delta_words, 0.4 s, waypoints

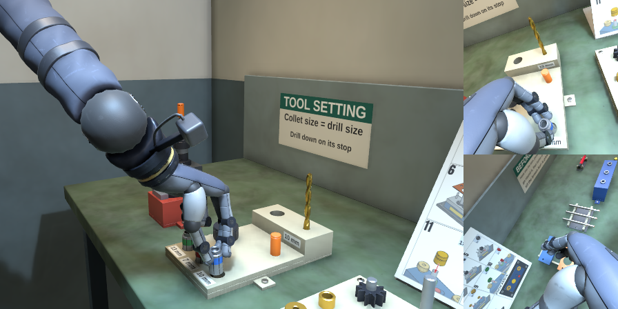R 296 -50 96, 32 66 68, 67 35 -65, 96, tips 15 -12 123, 21 106 124, 4 106 125, -13 107 122, -28 104 102. L -20 256 490, 20 97 -15, -60 0 -80, 13, tips 15 -29 125, 24 -56 126, 7 -58 125, -10 -40 60, -21 -40 54. Camera 1169, 0 24 97, 100 -1 0

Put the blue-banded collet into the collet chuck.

R right 0 L left 14 up 52 away 37 ccw 18 close 13t502489497i499506498m500504498r499498496l500498497
